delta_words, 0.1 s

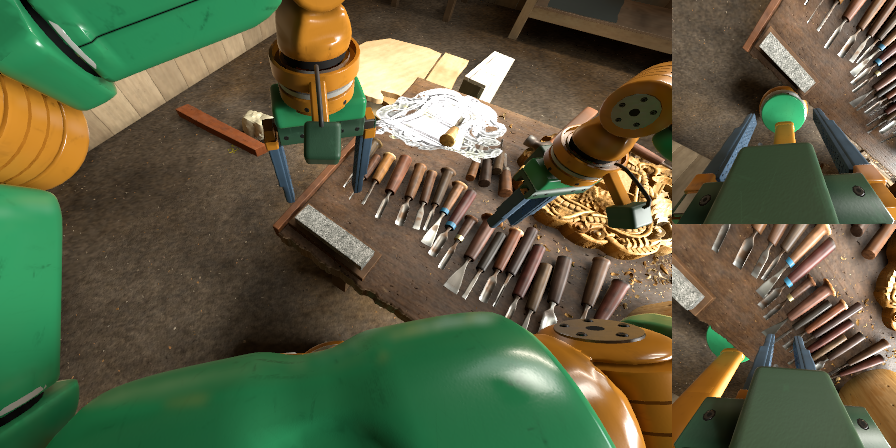R 288 379 222, 0 100 3, 99 0 13, 26. L -17 276 211, 0 100 0, 98 0 18, 80. Camera 1167, 0 87 49, 100 0 0

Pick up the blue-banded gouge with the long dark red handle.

R left 4 down 19 away 10 tipaway 4 cw 7 tipleft 1 L right 0 tipaway 0
